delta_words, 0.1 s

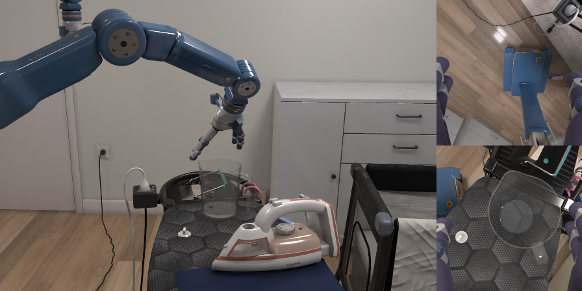R -2 399 1251, -27 87 42, 78 -6 62, 126, tips 0 -75 146, 12 74 147, -12 74 147. L -451 231 1556, 0 100 0, 68 0 -73, 126, tips 0 75 145, 12 -74 147, -12 -74 147. Camera 1472, 0 30 95, 100 -1 0

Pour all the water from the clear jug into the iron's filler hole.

R right 16 down 25 away 1 tipnear 2 cw 9 tipleft 4i500500500m500500500 L right 0
